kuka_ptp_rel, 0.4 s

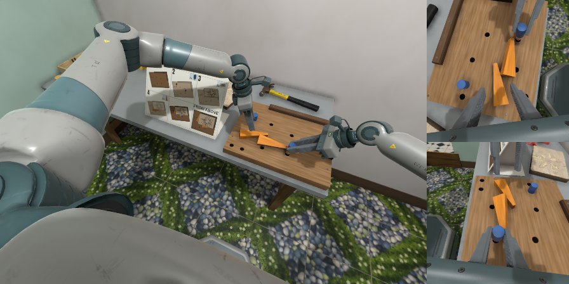R joints 65 44 -83 96 -84 49 -40, 628 -103 92, 9 64 -77, 99 -14 0, 27. L joints 88 33 -105 95 -90 55 -9, 659 87 128, 11 -32 -94, -94 -33 0, 58. Torso joints 728. Base. Camera 124 29 684, 54 24 -81, 41 -91 0

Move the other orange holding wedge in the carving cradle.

R: PTP_REL {A1 -0.08, A2 0.95, A3 -0.77, A4 2.65, A5 -4.49, A6 -2.72, A7 7.26}
R: GRIP(0.2)
L: PTP_REL {A1 -1.24, A2 -0.37, A3 -0.33, A4 -0.79, A5 -0.80, A6 -0.87, A7 -0.25}
L: GRIP(52.0)
